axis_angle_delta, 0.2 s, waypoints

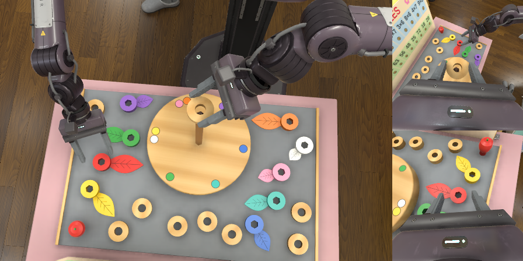R 547 -385 68, 61 30 -74, 44 -90 0, 68. L 463 -108 361, 28 -62 -73, -91 -41 0, 54. Base. Camera 676 -86 1044, -24 -3 -97, -15 99 0

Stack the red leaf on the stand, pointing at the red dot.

right position: 0.9 0.4 -1.8; rotation: 0.72 -0.08 0.69 0.6
left position: 0.1 0.1 -0.9; gripper: 4.4
base: 0.0 0.0 0.0
